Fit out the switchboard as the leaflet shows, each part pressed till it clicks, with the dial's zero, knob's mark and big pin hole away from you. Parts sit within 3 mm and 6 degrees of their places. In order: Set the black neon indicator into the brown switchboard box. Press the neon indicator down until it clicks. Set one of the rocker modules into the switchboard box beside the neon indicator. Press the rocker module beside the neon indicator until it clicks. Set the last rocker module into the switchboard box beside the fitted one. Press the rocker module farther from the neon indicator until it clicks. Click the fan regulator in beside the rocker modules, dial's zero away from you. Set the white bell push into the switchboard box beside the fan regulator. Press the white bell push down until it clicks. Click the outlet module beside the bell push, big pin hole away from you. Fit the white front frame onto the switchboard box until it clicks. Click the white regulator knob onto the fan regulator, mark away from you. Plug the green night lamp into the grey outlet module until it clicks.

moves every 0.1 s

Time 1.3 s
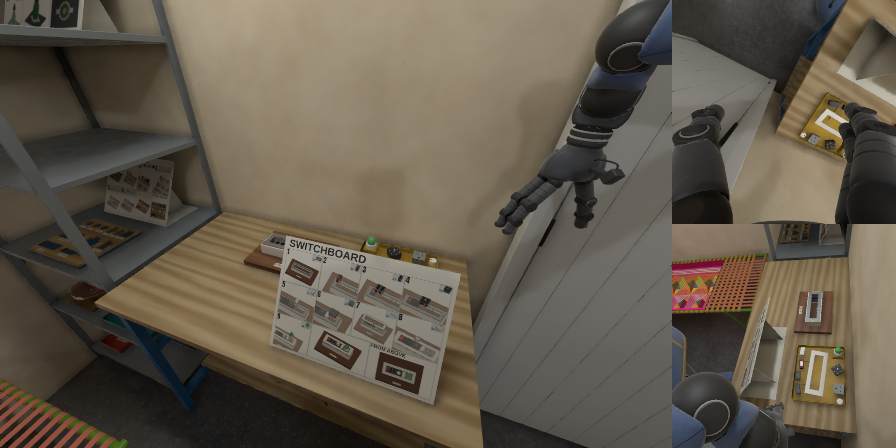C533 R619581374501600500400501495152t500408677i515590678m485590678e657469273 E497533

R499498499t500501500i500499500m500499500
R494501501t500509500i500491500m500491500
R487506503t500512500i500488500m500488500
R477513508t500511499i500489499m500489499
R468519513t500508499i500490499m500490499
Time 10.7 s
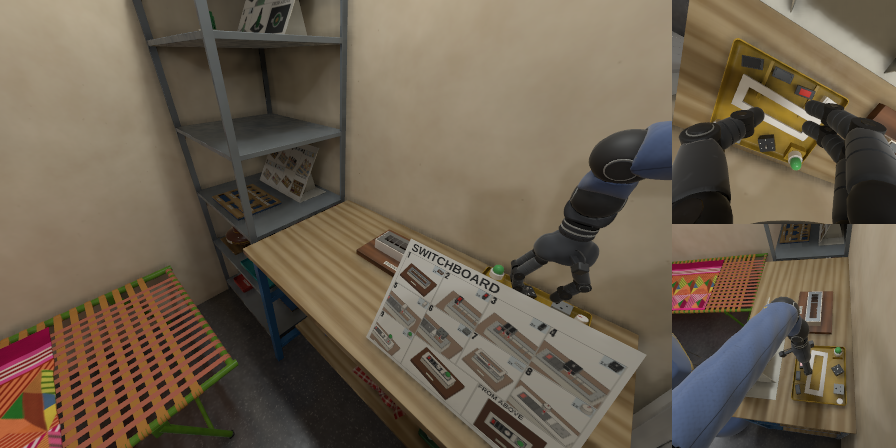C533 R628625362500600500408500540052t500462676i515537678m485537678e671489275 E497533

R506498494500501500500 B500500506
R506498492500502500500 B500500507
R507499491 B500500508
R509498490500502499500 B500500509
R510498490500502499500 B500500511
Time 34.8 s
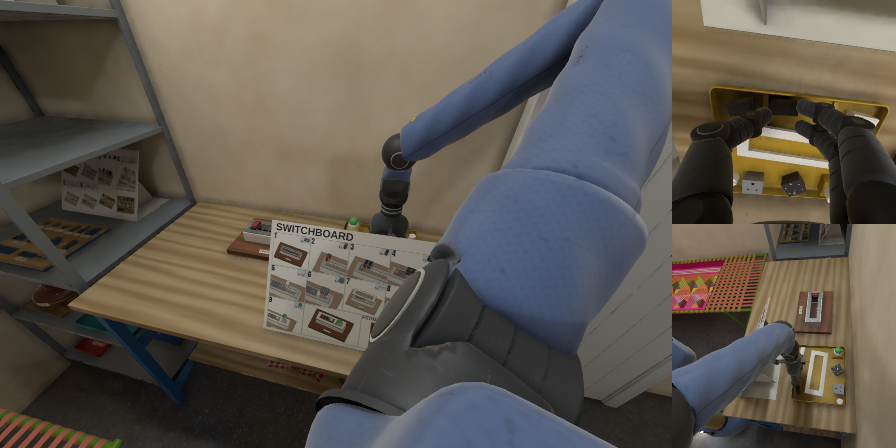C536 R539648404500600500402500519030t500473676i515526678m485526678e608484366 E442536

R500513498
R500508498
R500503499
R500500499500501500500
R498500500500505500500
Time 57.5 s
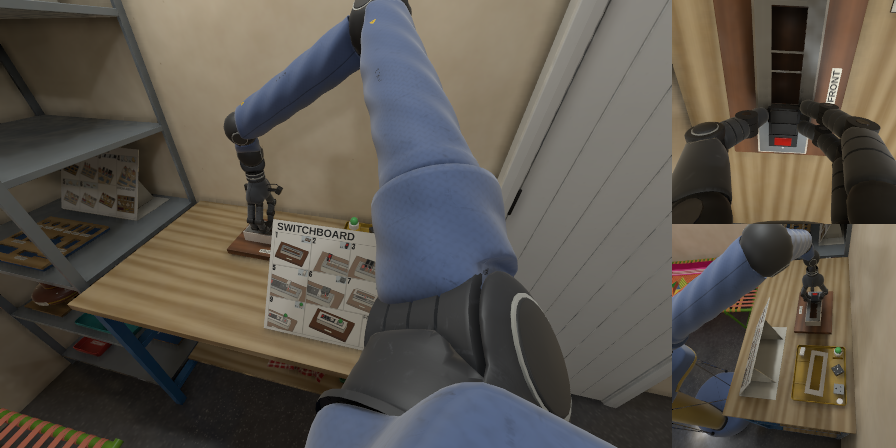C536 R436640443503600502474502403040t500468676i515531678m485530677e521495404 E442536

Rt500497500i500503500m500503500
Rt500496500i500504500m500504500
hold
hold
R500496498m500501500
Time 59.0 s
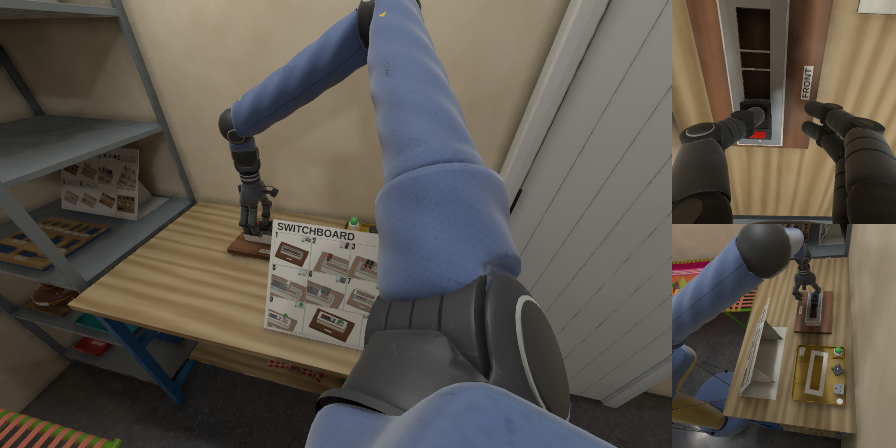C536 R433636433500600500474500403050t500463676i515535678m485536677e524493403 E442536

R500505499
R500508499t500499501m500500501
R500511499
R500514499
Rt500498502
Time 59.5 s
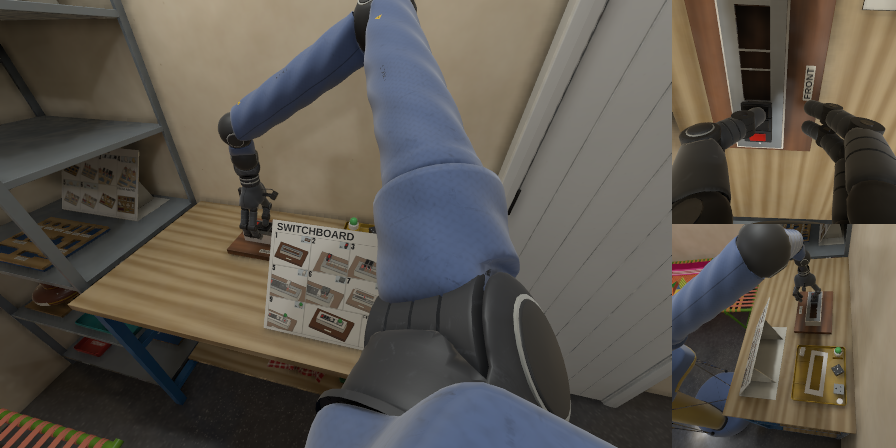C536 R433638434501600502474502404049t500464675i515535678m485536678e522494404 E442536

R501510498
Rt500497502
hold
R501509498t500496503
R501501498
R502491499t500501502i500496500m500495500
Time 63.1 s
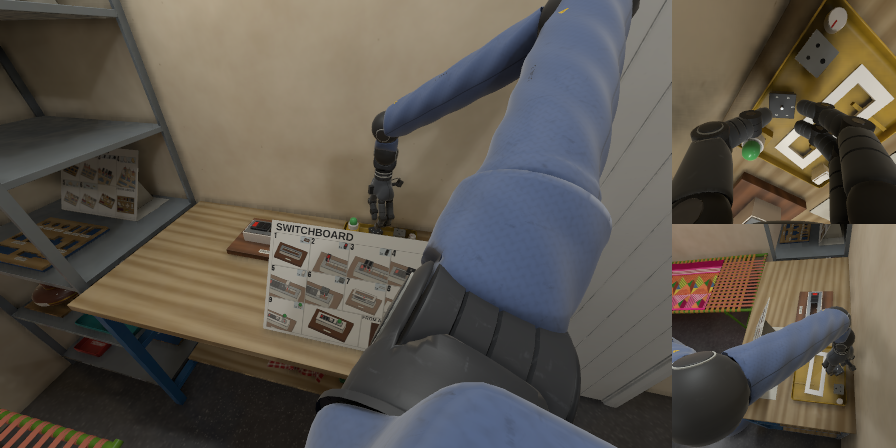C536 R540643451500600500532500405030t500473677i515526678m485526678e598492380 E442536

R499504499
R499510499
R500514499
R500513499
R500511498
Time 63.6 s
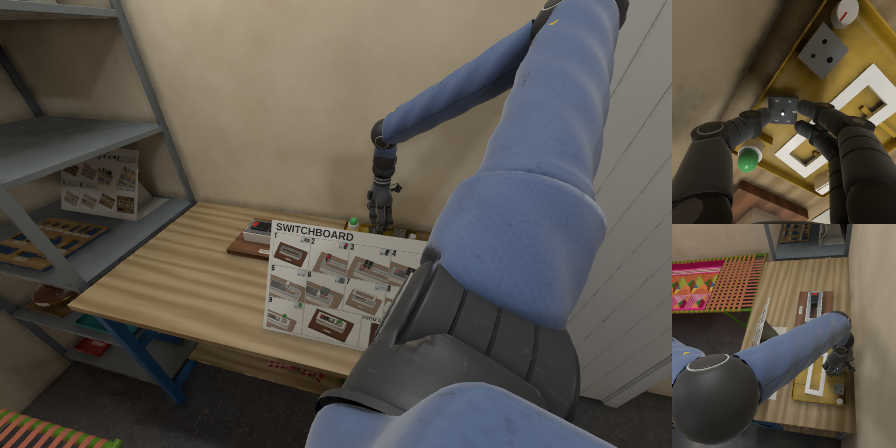C536 R540649451500600500532500405030t500473677i515526678m485526678e597496382 E442536

R500507498
R500503498
hold
hold
Rt500504500i500496500m500495500
Rt500505500
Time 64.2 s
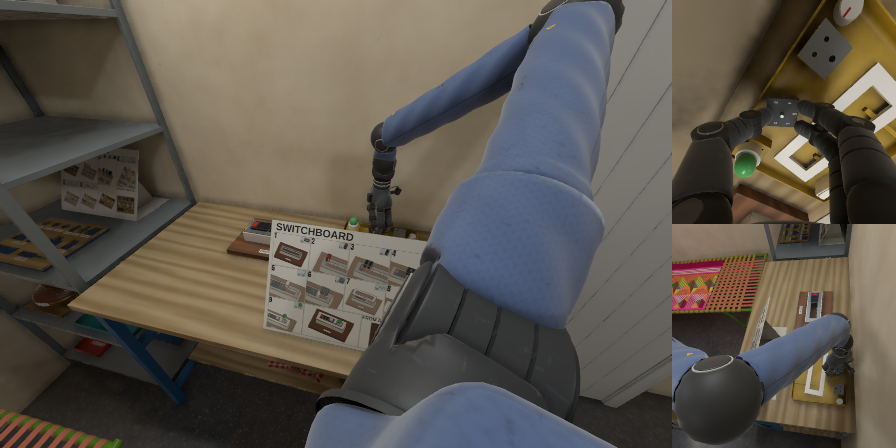C536 R540651451500600500532500405029t500473677i515525678m485525678e598498383 E442536

Rt500505500i500495500m500494500
Rt500506500i500495500m500493500
Rt500505500i500495500m500494499
Rt500503499i500499500m500497499
Rt500509496i500494498m500492497
Rt500514494i500490496m500489496
Rt500517493i500488495m500487495
R501499499
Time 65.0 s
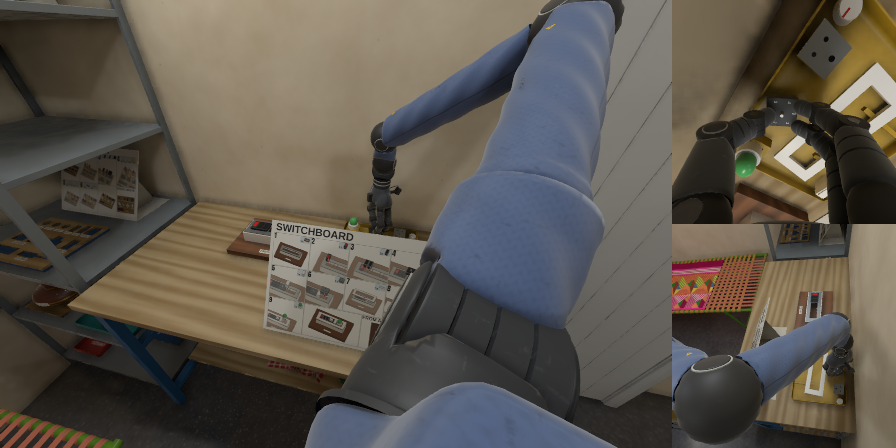C536 R540650451500600500532500405021t500477677i515521678m485521678e598498384 E442536

R501498499
R500495499
R500491499
R500486499
R500483498
R500483498
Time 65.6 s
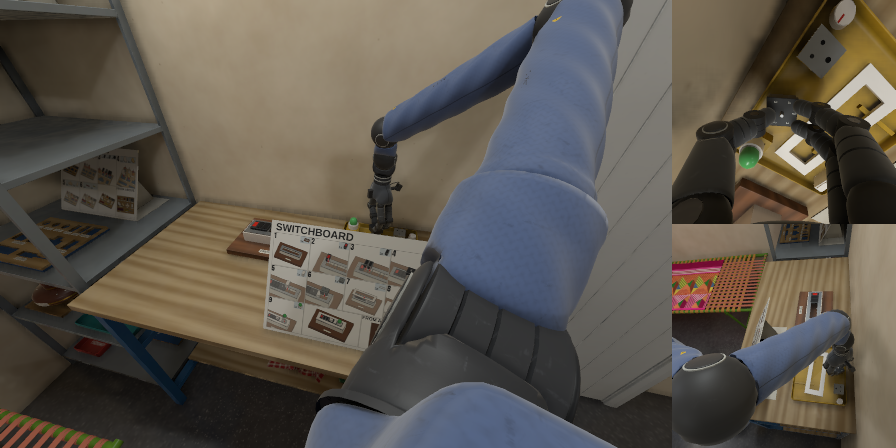C536 R540646451500600500532500405021t500477677i515521678m485521679e598495381 E442536

R500486499
R500491499
hold
hold
hold
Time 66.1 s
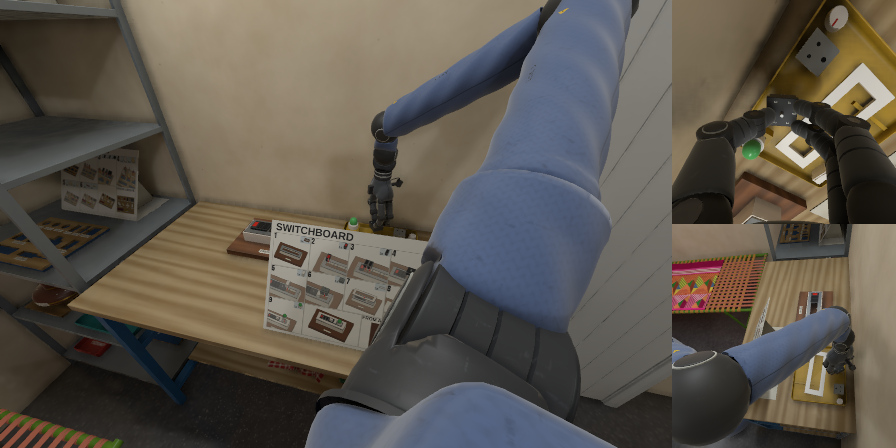C536 R540642451500600500532500405021t500477677i515521678m485521679e598493380 E442536

R500489499
R497478498500498500500
R488467497500491500500
R477464496500483500500e484481498
R462470495500472500500
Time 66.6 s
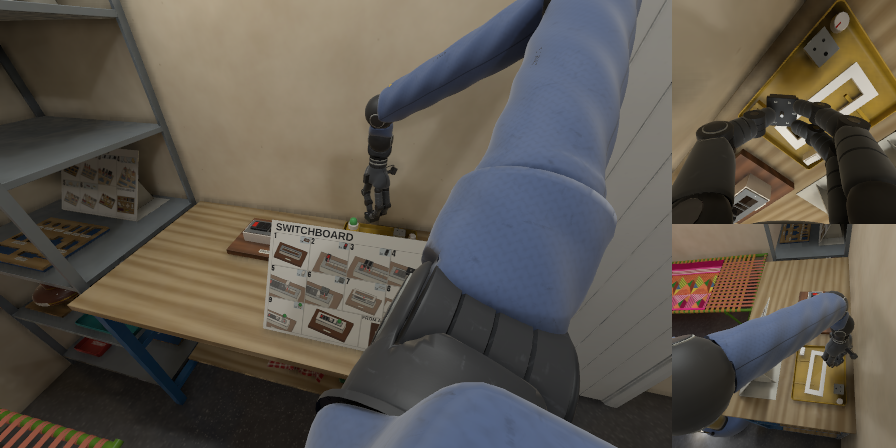C536 R533629451500600501548500412021t500477677i515521678m485521679e594485378 E442536

R452483494500463500500
R449494494500457500500
R452498494500455500500
R454498494500455501500
R456497494500455501500
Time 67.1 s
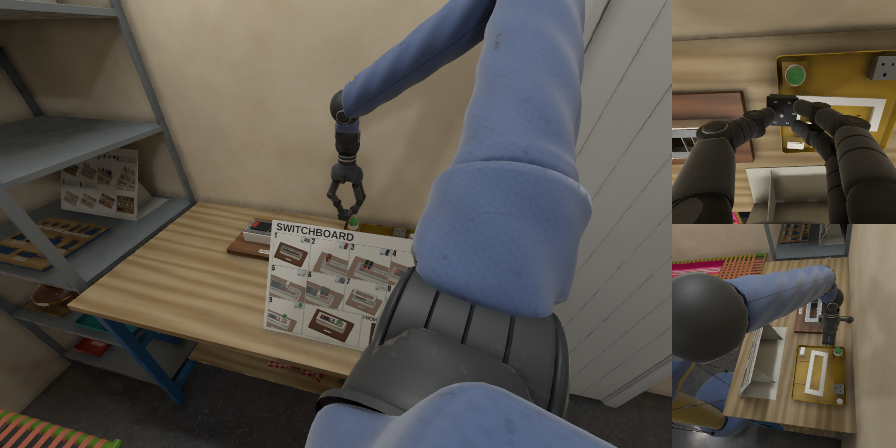C536 R507627448501600500597499474021t500477677i515521678m485521679e576479383 E442536

R458497494500455501500
R457497494500455501500
R456498494500454502500e456490506
R456498494500454502500e454490505
R455498494500454501500
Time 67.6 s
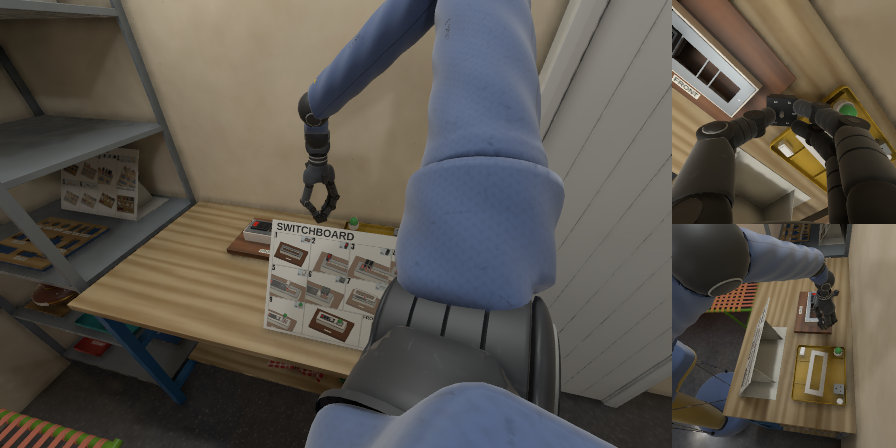C536 R484627446501600499583500555021t500477677i515521678m485521679e552472387 E442536

R453497494501455501500e460500508
R449498493501457501500e465506510
R447498493500460501500
R447498494500469501500e454504506
R449499493500480501500e468513511
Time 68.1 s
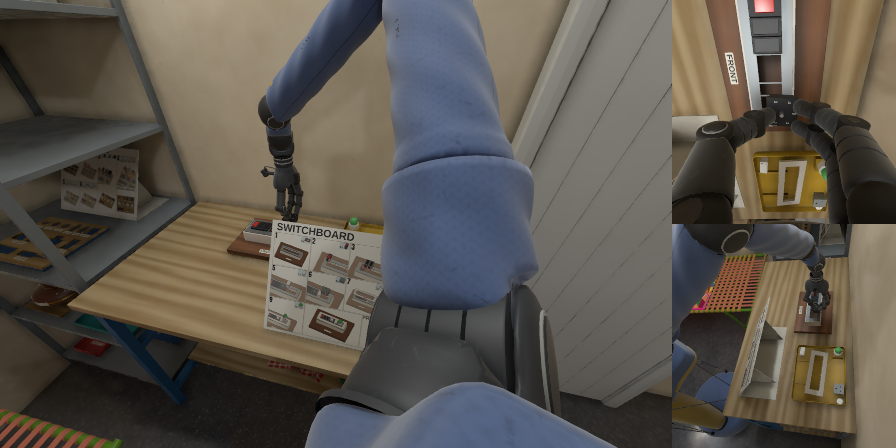C536 R456627443501600500529500596021t500477677i515521678m485521679e529470389 E442536

R459501495500490501500e480518513
R471504496
R483505497
R490506497
R496503498
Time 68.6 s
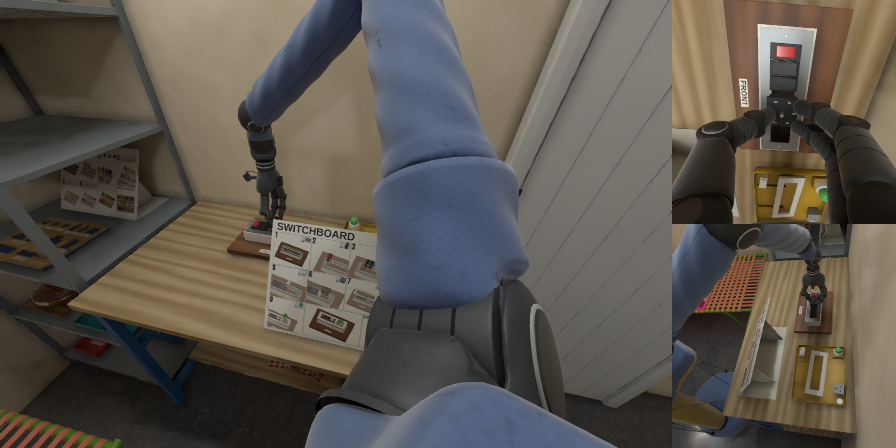C536 R444630442501600499524500597021t500477677i515521678m485521679e520475392 E442536

hold
hold
hold
hold
R500503499
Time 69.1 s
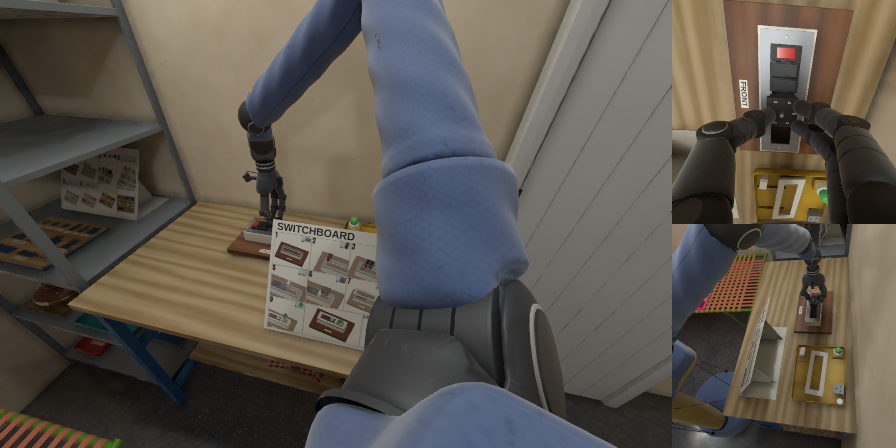C536 R444631442500600499524500597021t500477677i515521678m485521679e520475392 E442536

R500508499
R501508499
R501506499
R500505498
R500505498
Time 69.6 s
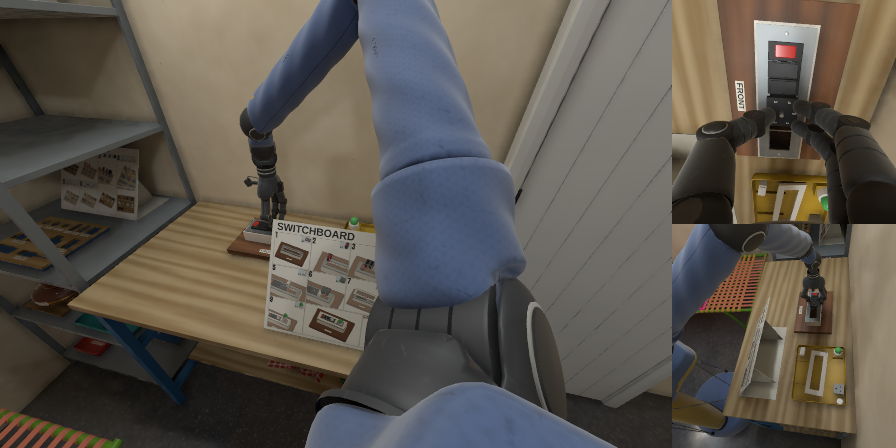C536 R444635442501600499524500597021t500477677i515521678m485521678e518478394 E442536

R500503499
hold
hold
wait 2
R501503499
R501508499
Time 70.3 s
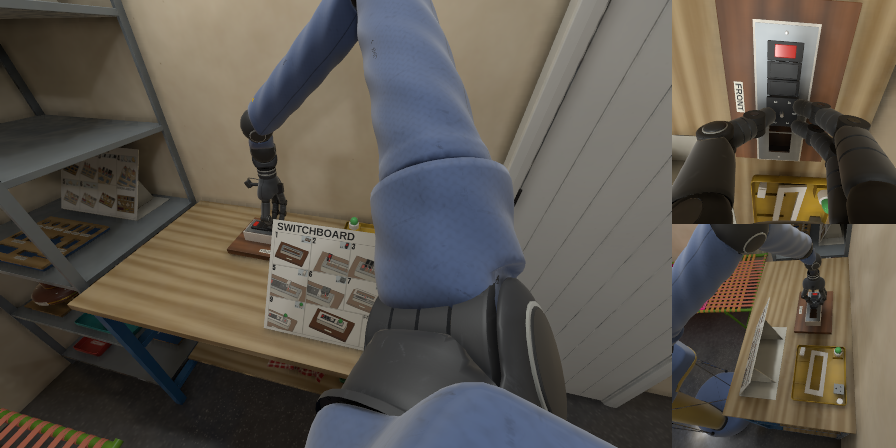C536 R444637442500600499524501597021t500477677i515521678m485521678e518479395 E442536

R500510499
R500509499
R501509499
R501509499
hold
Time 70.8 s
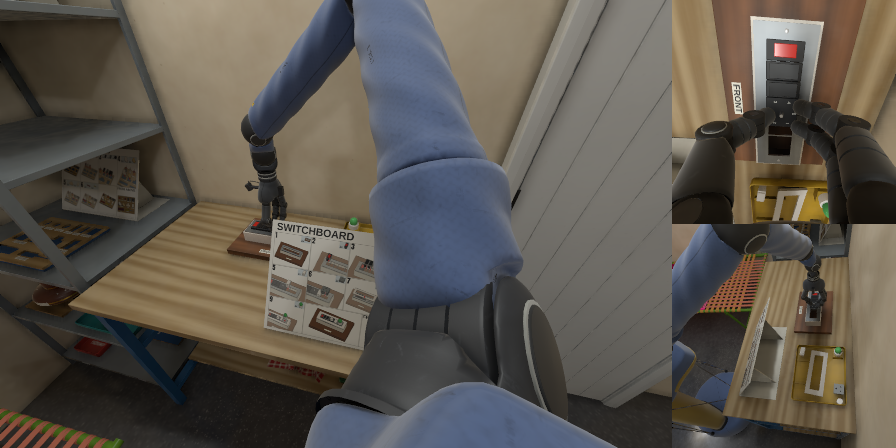C536 R444639443500600499524500597021t500477677i515521678m485521678e516480396 E442536

hold
R501504498
R501500498
R501497498
R501495498
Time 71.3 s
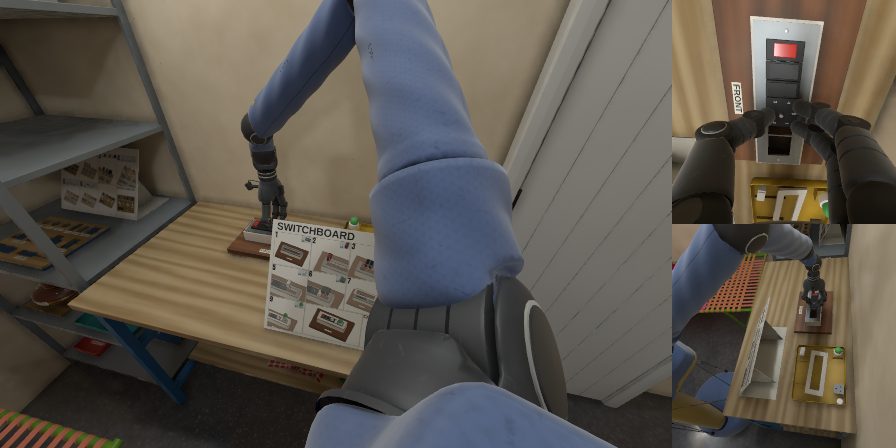C536 R444638442501600499524501597021t500477677i515521678m485520678e517479395 E442536

R501494498
hold
hold
Rt500515494i500490496m500489496
Rt500508497i500495498m500495498
Rt500500499i500502500m500502500
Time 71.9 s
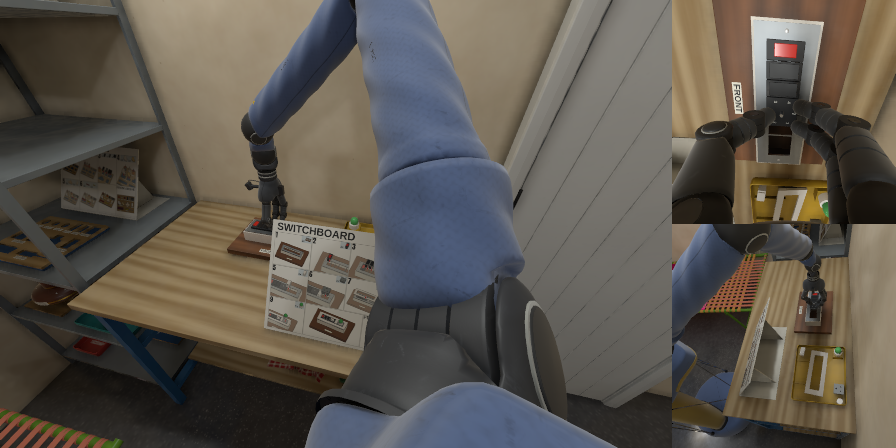C536 R445638442500600500524500597021t500477677i515521678m485521678e518479395 E442536

Rt500497500i500504500m500504500
Rt500496500m500505500
Rm500503500
Rt500498500
hold
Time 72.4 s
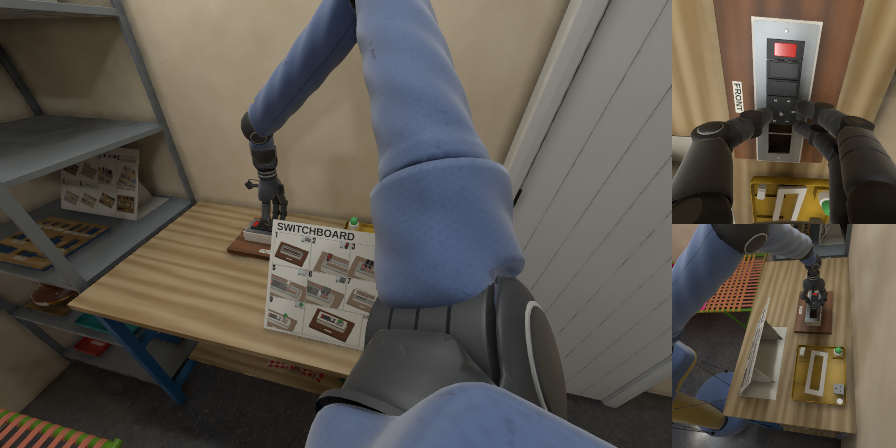C536 R445638442500600499524500597029t500473677i515525678m485525678e518479395 E442536

hold
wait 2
R503490497500501500500
R508483495500503500500i500501500m500501500
R522480489500512500500
R537483483500523500500
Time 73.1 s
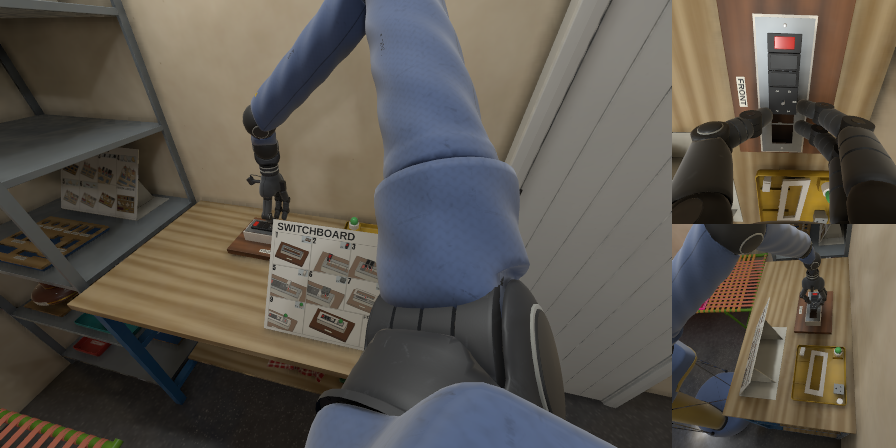C536 R449633440500600499532500595030t500473676i515525678m485525678e524476393 E442536

R546489479500533500500
R549495477500540500500
R549499477500544499500
R547499478499545499500
R546499479499545499500
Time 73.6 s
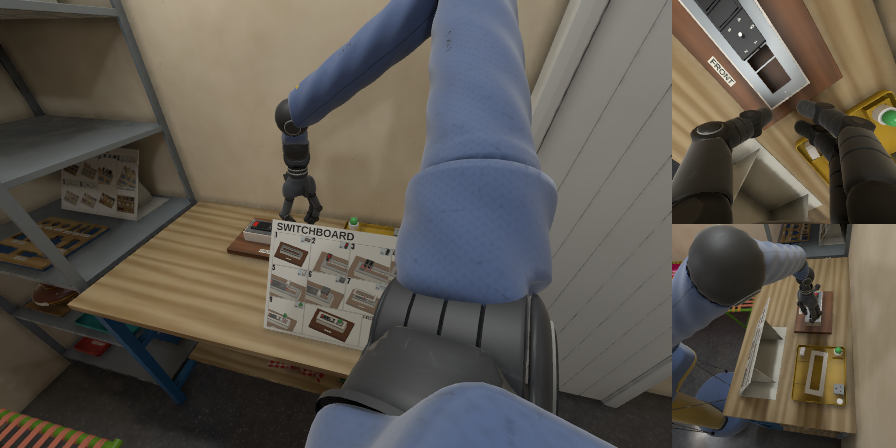C536 R473630429499600500586501551030t500473676i515526678m485526678e556479391 E442536

R545499479499543499500e543505490
R546499478499542499500e523483480
R546499478500540498500e518477476
R547503478500536498500e527491481
R545511479499529499500e534506488
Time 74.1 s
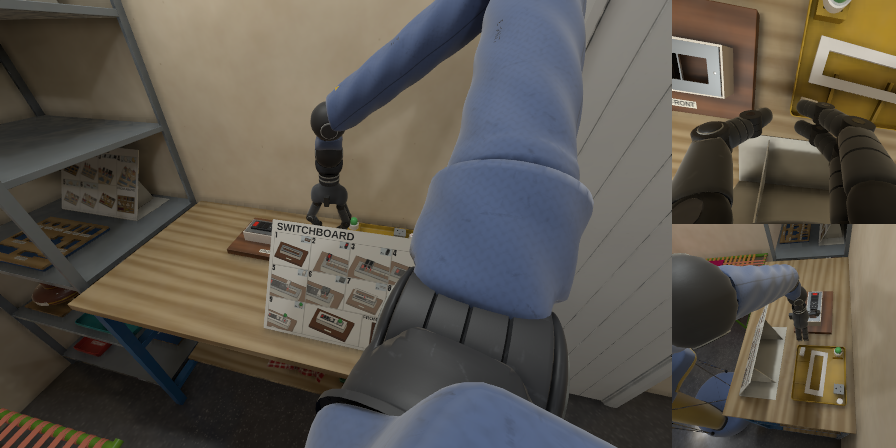C536 R497631419500600501598501479030t500473676i515526678m485526678e575474381 E442536

R535518485499517500500e531518499
R521522490e520523507
R509519495500501499500e507519511
R503514497
R501506498
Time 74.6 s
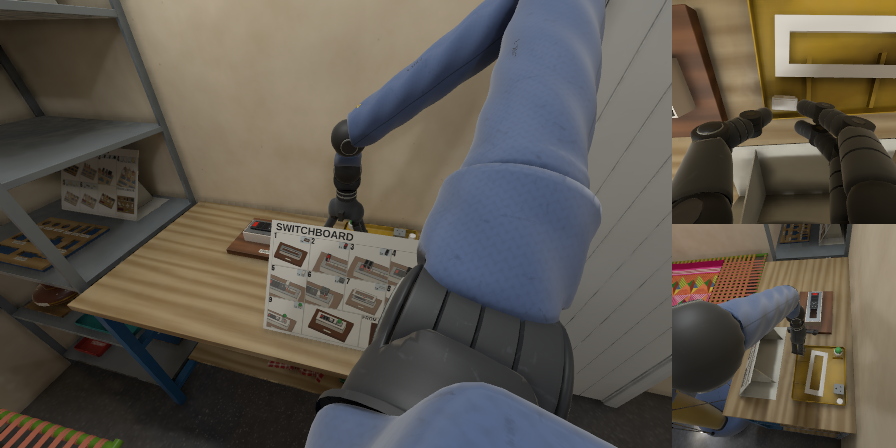C536 R507641414500600500593500464030t500473676i515526678m485526678e584482382 E442536

hold
hold
hold
R499499499
hold
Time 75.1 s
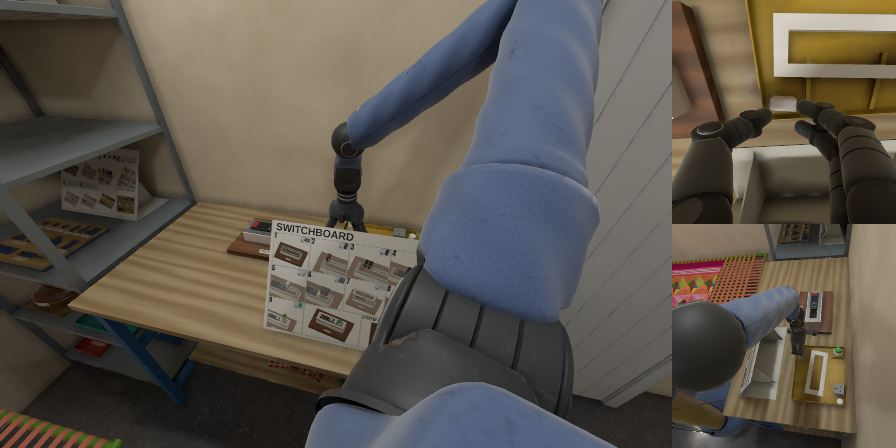C536 R508642414500600500593500464030t500473676i515526678m485526678e584483383 E442536

R500501499
R501507499
R501512499
R500515499
R500515499
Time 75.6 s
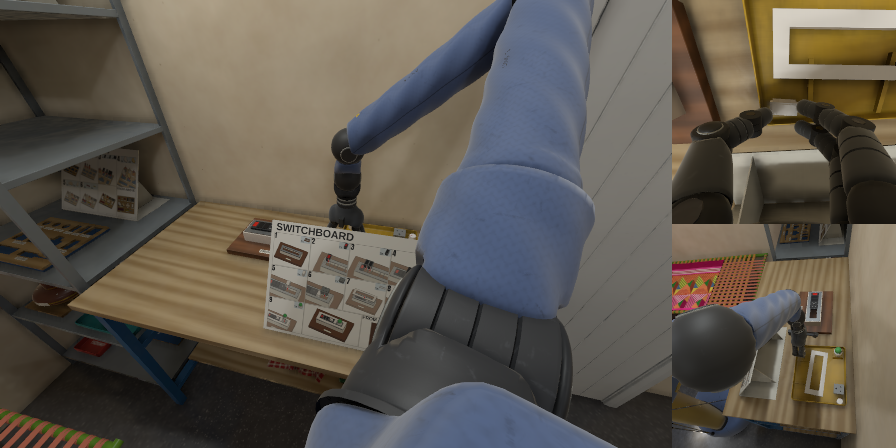C536 R508647414500600500593500464030t500473676i515526678m485526678e584487385 E442536

R500512499
R500507498
hold
R502499498500498500500
R506499498500494500500
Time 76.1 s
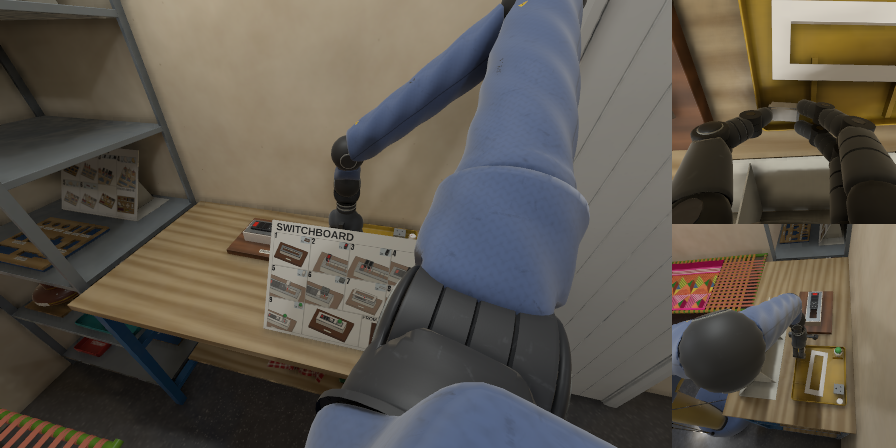C536 R508651414500600500594500465030t500473676i515526678m485526678e583490387 E442536

R510499497501490500500
R512499497501488500500
R510499497500490500500
R505499498500495500500
R502498499500498500500
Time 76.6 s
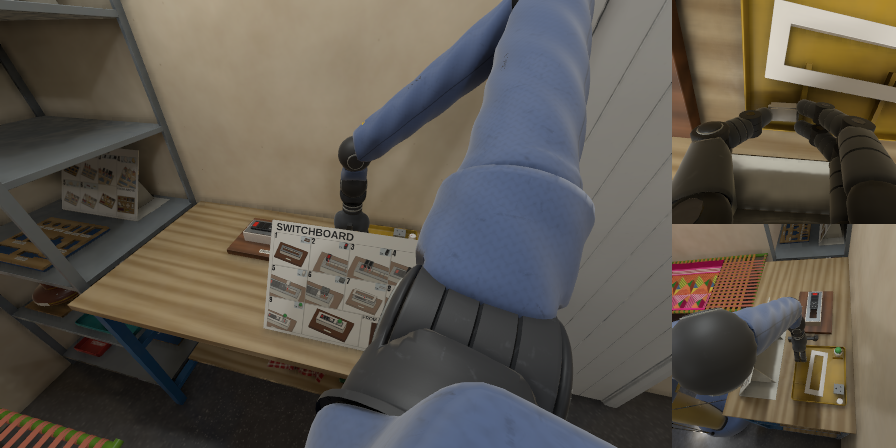C536 R512651413500600500598500480030t500473676i515526678m485526678e585487385 E442536

R501495499
R500494499t500492500i500507500m500507500
Rt500489500i500511500m500511500
hold
hold
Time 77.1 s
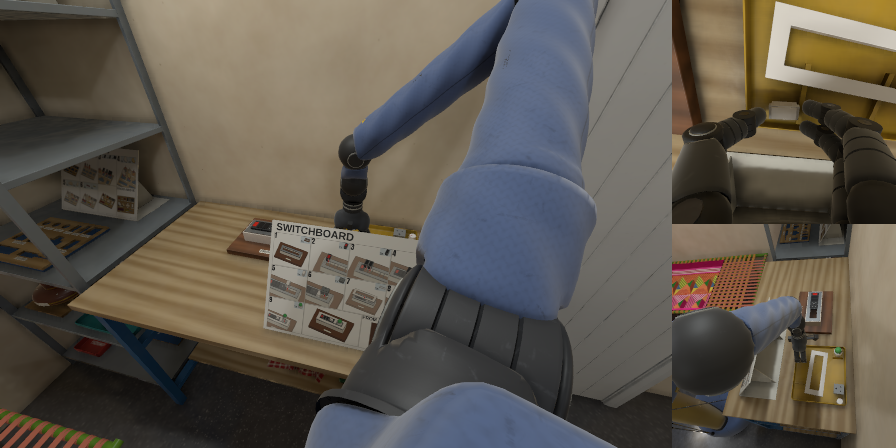C536 R512650413500600500598500481048t500463677i515535678m485535678e585486384 E442536

hold
hold
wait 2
R500501498
R500505498500499500500
R500507499
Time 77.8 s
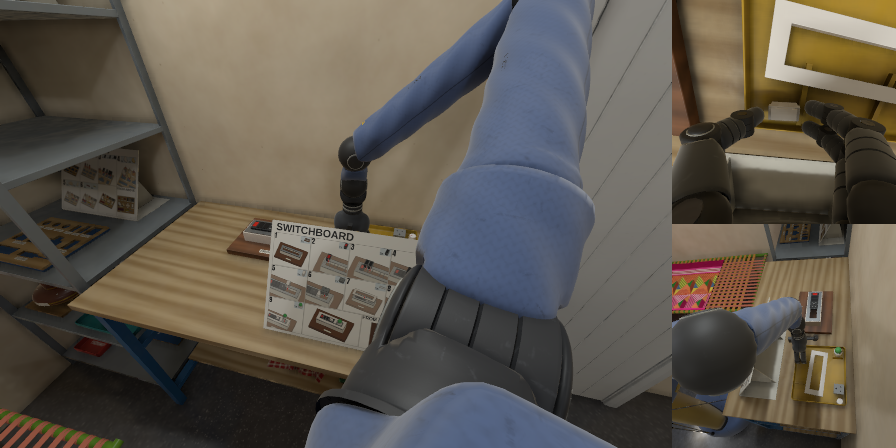C536 R512651413500600500598500482052t500462677i515537678m485537678e585487385 E442536

R500506499
hold
hold
Rt500504500i500496500m500496500
Rt500505500i500495500m500495500
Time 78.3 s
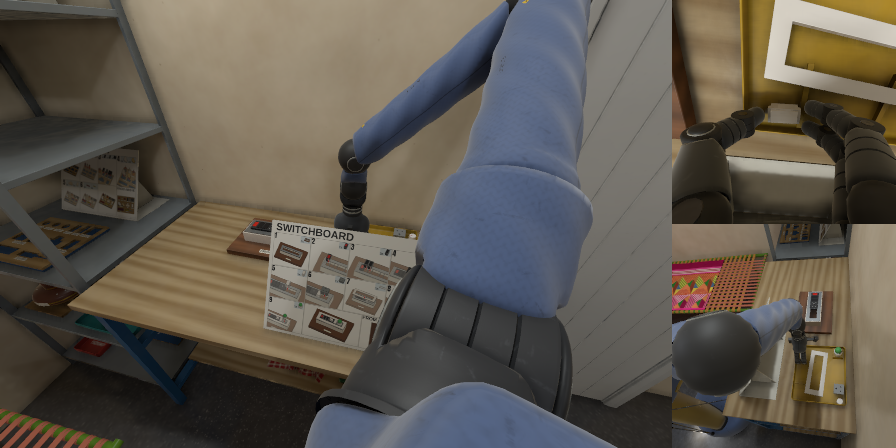C536 R512653413500600500598500482048t500464677i515535678m485535678e584488386 E442536

Rt500505500m500495500
Rt500505500i500495500m500495500
Rt500502500i500499500m500499500
Rt500508498i500494499m500494499
Rt500514495i500490497m500489497
Rt500517494i500487496m500487496
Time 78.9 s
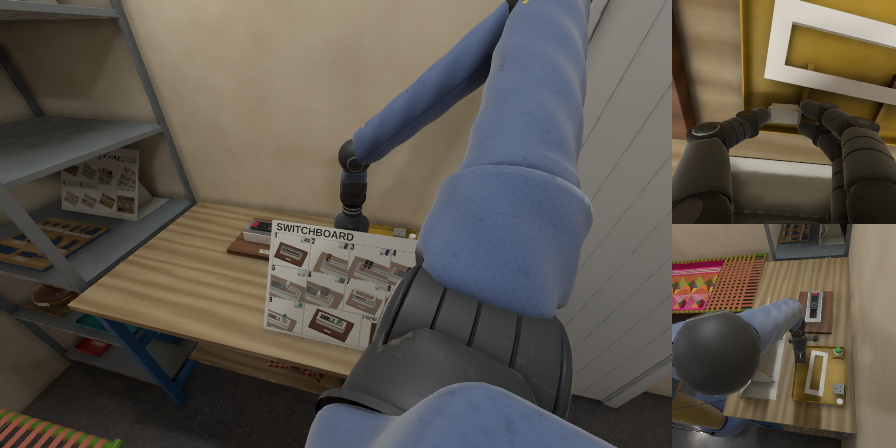C536 R512653413500600500598500482038t500470676i515530678m485530678e584488386 E442536

Rt500516495
Rt500516495i500487496m500486496
R501497499i500487497
R501494499
R500491499
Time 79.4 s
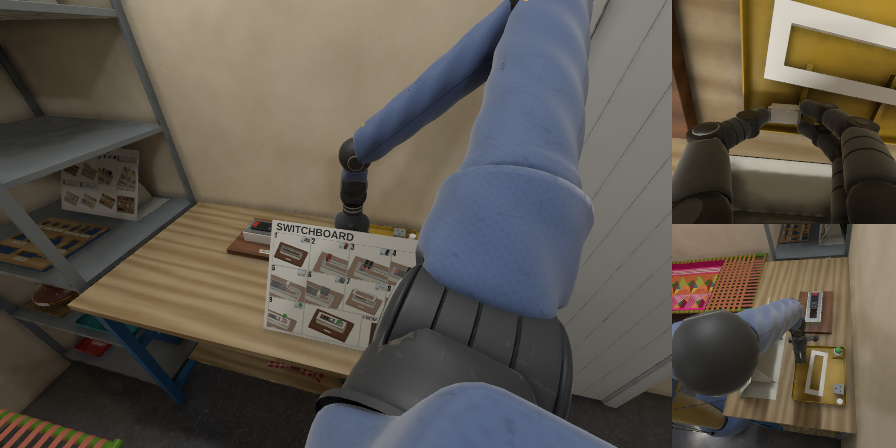C536 R512651413500600500598500482037t500470676i515530677m485530677e585488385 E442536

R500487498
R500484498
R500484499
R500485499e498491494
R500491499
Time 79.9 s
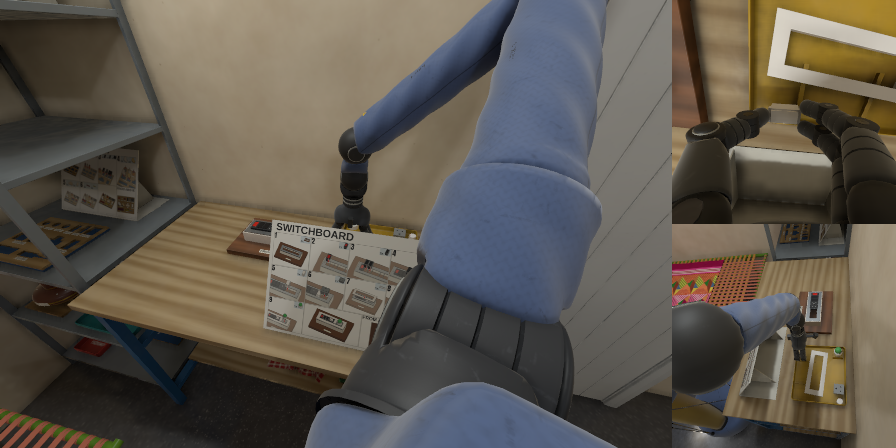C536 R512644413500600500598500482037t500470676i515530677m485530677e585482382 E442536

R500496499
hold
hold
R492496502500505500500
R482493506500511500500
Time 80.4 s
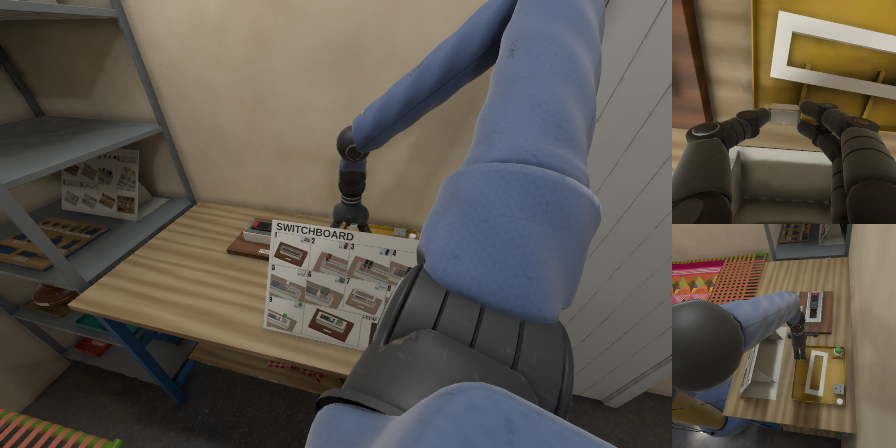C536 R510644414500600500597500477037t500470676i515530677m485530677e584482382 E442536

R468491512500521500500
R459489516500531500500
R455488519501540500500e480520523
R455487518501544500500e477518522
R456487517501546500500e475516520
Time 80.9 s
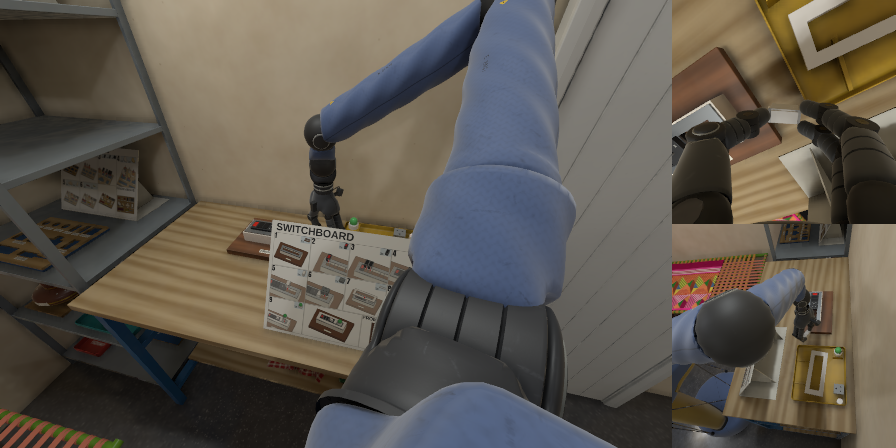C536 R488638424500600501563500422037t500470676i515530677m485530677e575490391 E442536

R457487516501547501500e472513518
R455487517500547501500
R454487519500545500500
R452488519500541500500
R453488519501534500500
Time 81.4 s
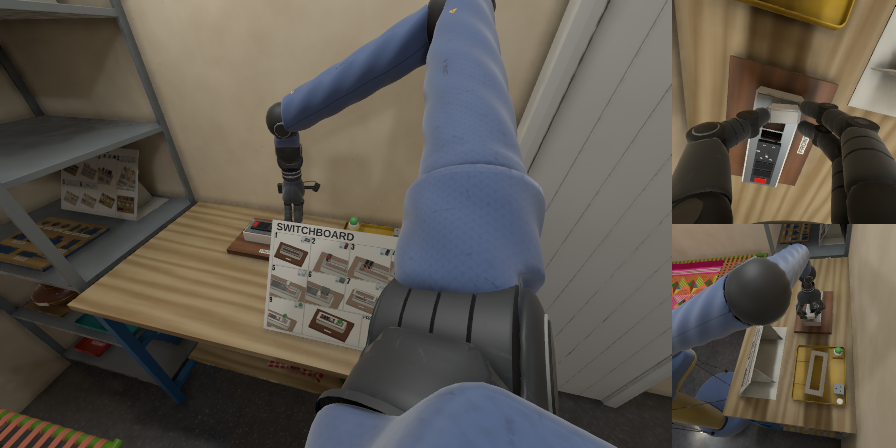C536 R464633434502600501488501401037t500470676i515530677m485530677e555492399 E442536

R461491515501520501500
R470496511501508501500
R482501507
R490504503
R497503500
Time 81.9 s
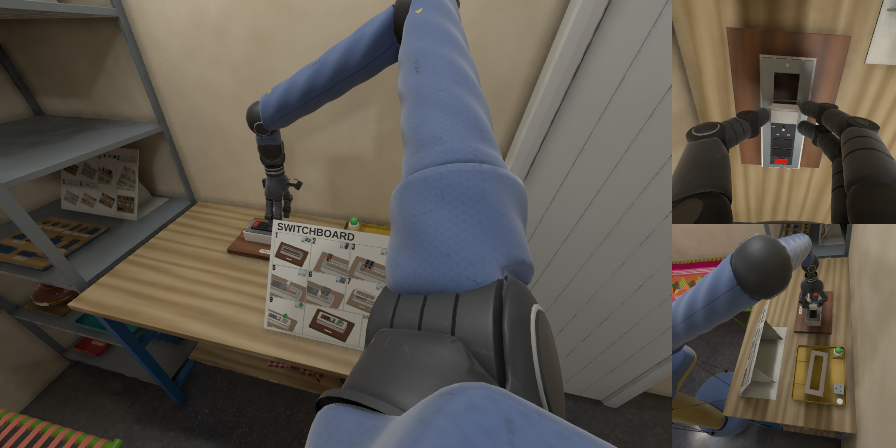C536 R452633439502600501476502403037t500470676i515530677m485530677e541492402 E442536

hold
hold
R500498499
hold
R500501499
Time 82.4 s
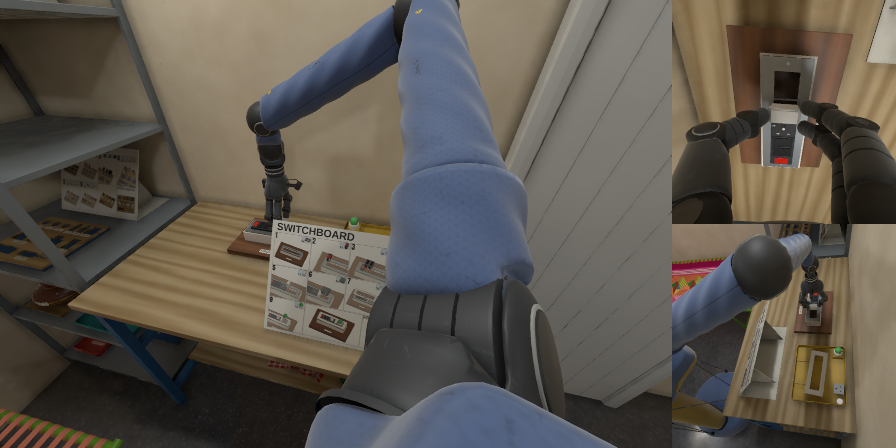C536 R452633439501600501476502403037t500470676i515530677m485530677e541492402 E442536

R500506498500500501500
R500509498
R501508499
R501507499
R500508498
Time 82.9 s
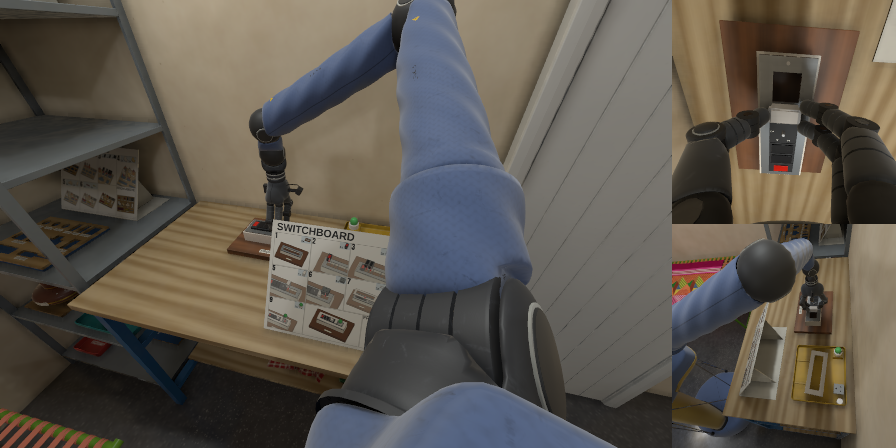C536 R452638439501600501476501403037t500470676i515530678m485530677e540495403 E442536

R500507498
hold
hold
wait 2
Rt500512497i500490498m500490498
Rt500504499i500497499m500497499
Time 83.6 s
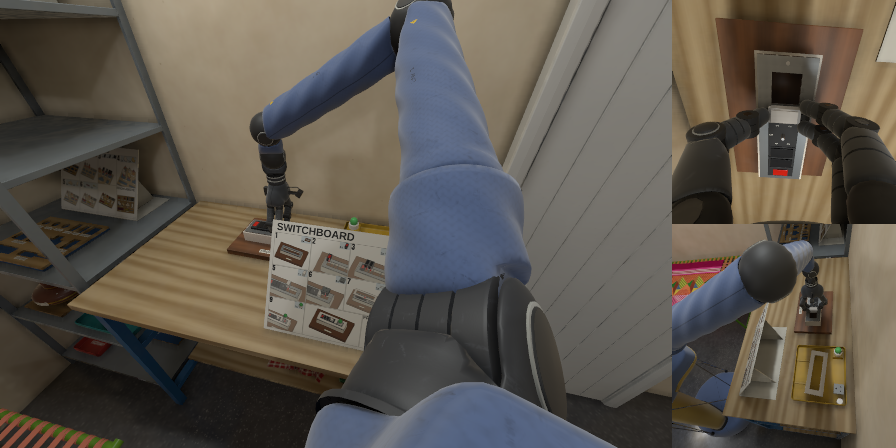C536 R452640439500600501476501403038t500469676i515530678m485530678e540496404 E442536

Rt500499500i500501500m500501500
Rt500498500i500502500m500502500
Rt500497500i500503500m500503500
Rt500497500i500504500m500504500
Rm500503500
Rt500498500m500502500
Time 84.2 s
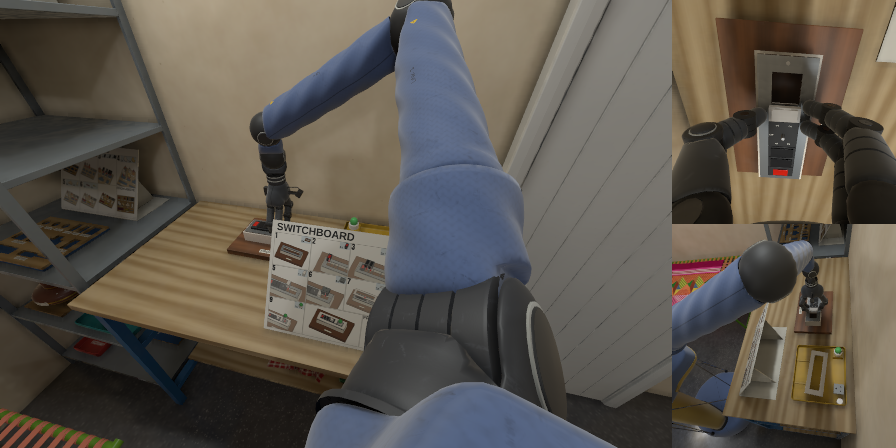C536 R452640439500600501476501403047t500465676i515535678m485535678e540496404 E442536

R500497499t500498500m500501500
R500493499i500501500
R500488498m500501500
R500487493t500499500
R498489488
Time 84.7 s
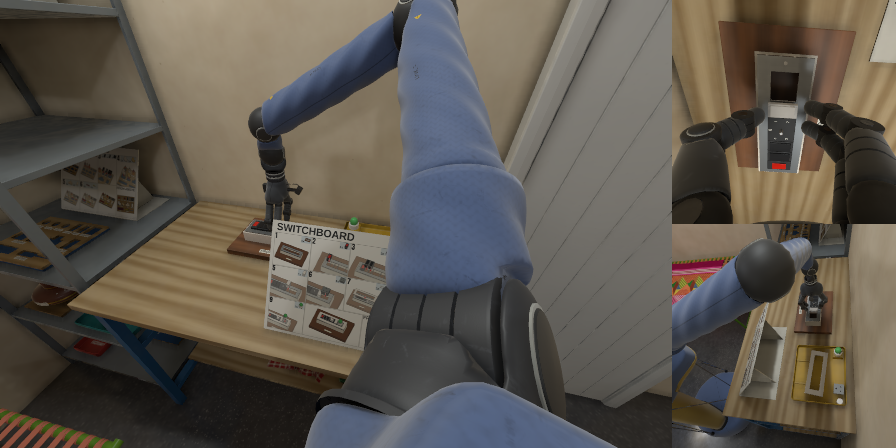C536 R452636437500600501476501403050t500463676i515536678m485536678e541494403 E442536

R496493481
R495496476499500500500
R496499479
R497501486
R499503493
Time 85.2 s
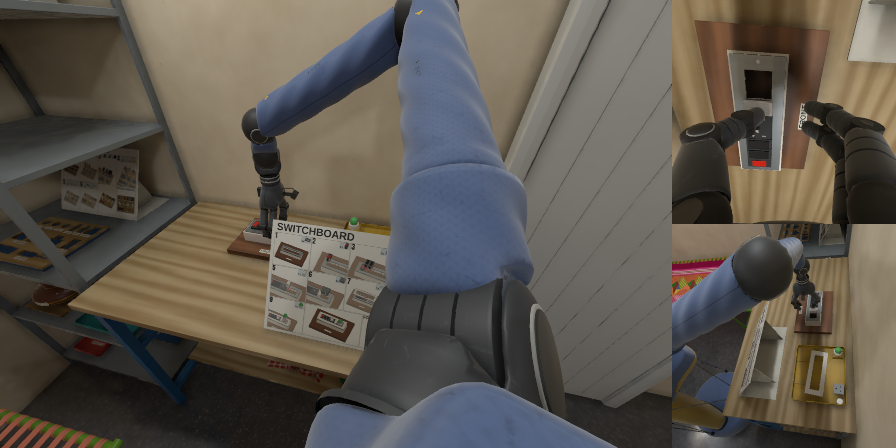C536 R450636429500600501476501403050t500463676i515536678m485536678e541493402 E442536

R500504497
R500505499
R500506499
R500508498t500499501
R501511498
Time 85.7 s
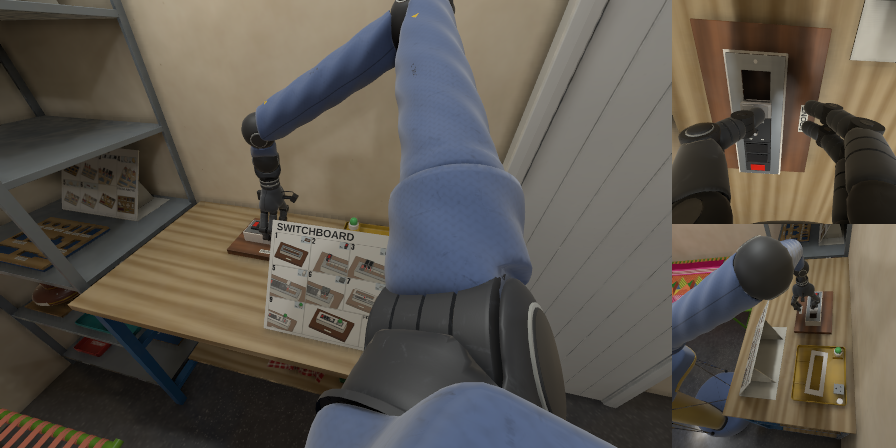C536 R449638429501600502476502403050t500463675i515536678m485536678e539494404 E442536

R501511499
Rt500499502
Rt500498502
R501510498496499501500
Rt500497503
Rt500496503
R500509498
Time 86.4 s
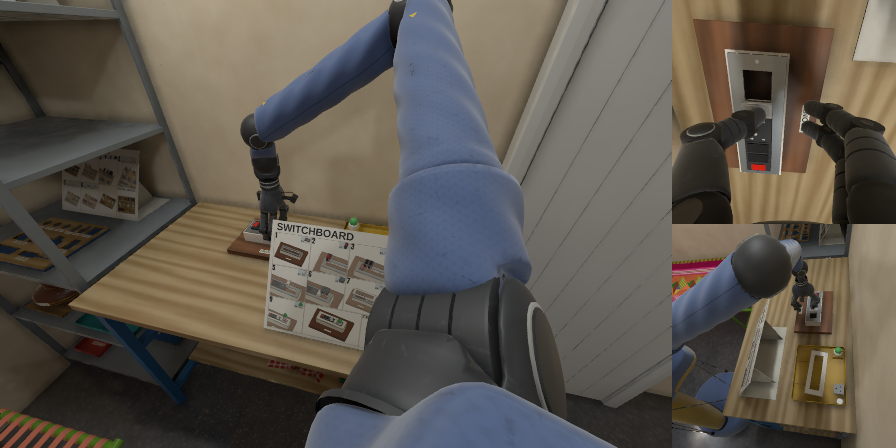C536 R449638430501600504476504403049t500464676i515536678m485536678e538493404 E442536

R500502498t500496503
R501491498t500501502i500496500m500496500
R507476499t500505500i500490500m500490500
R516463500t500508499i500495500
R532470500499500501500t500508499i500495500m500496500
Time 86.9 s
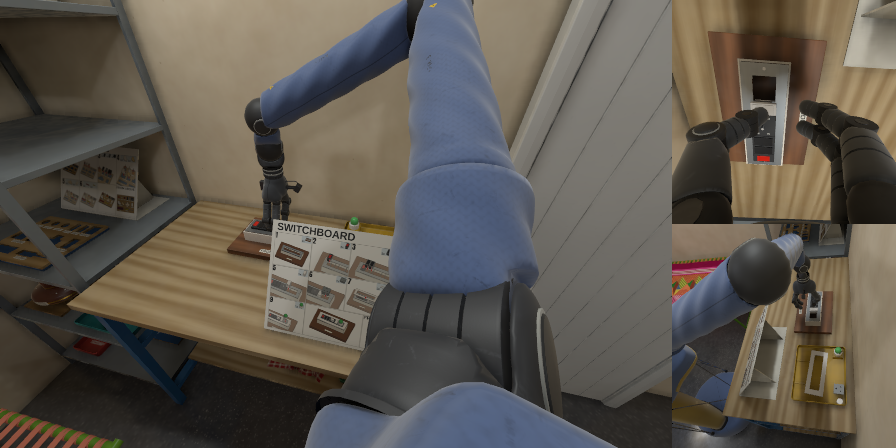C536 R454628429500600501476501403037t500469677i515529678m485527678e546490400 E442536

R547487501t500504499m500499500
R554500504t500511496i500491498m500493498
R552504506500501499500t500503499i500499500m500499500
R550505505t500510497i500494498m500493498e533499488
R549504504t500496502i500502501m500502501e519477480
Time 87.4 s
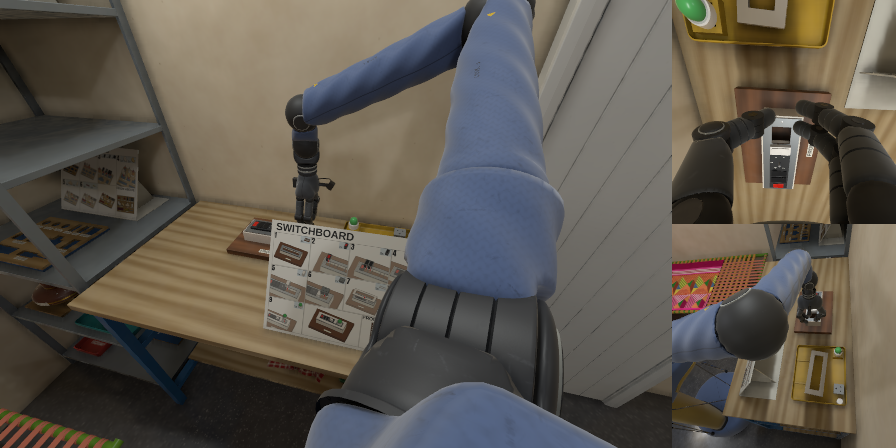C536 R480629432499600500475500403021t500479674i515523677m485523677e570494395 E442536

R552502503500501499500e519475478
R554501504e528489481
R556503506e532498483
R556505506
R554504505501501499500
